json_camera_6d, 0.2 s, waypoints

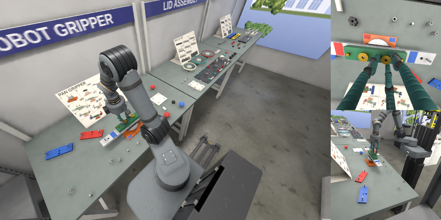R -273 76 794, 0 64 77, 13 76 -63, 38. Base. Camera 793, 0 -64 -77
{"arm": {"position": [-0.273, 0.076, 0.794], "rotation": [0.991, -0.104, 0.086, 0.135, 0.762, -0.634], "gripper": 0.038}, "base": [0.000, 0.000, 0.000]}

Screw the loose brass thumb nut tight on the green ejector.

{"arm": {"position": [-0.273, 0.076, 0.794], "rotation": [0.796, -0.465, 0.388, 0.605, 0.612, -0.509], "gripper": 0.038}, "base": [0.000, 0.000, 0.000]}
